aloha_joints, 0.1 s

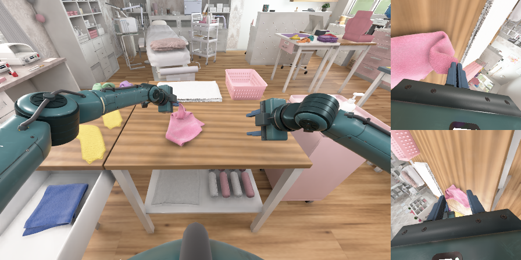R joints 53 55 -49 122 51 -68 -39, 522 -184 963, 68 29 -68, -71 0 -71, 50. L joints 89 12 -114 41 110 -22 -73, 769 93 896, 70 -36 -62, 67 3 74, 2. Torso joints 344. Base. Head 0 40. Camera 114 0 1281, 77 0 -64, 0 -100 0
[1.552, 0.216, -1.994, 0.716, 1.923, -0.385, -1.274, 0.02, 0.931, 0.967, -0.863, 2.127, 0.888, -1.185, -0.679, 0.46, 0.344, 0.000, 0.000, 0.000, 0.002, 0.700]

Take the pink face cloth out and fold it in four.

[1.564, 0.220, -2.010, 0.728, 1.947, -0.380, -1.281, 0.00, 0.928, 0.967, -0.863, 2.128, 0.881, -1.180, -0.678, 0.46, 0.344, 0.000, 0.000, 0.000, 0.001, 0.699]
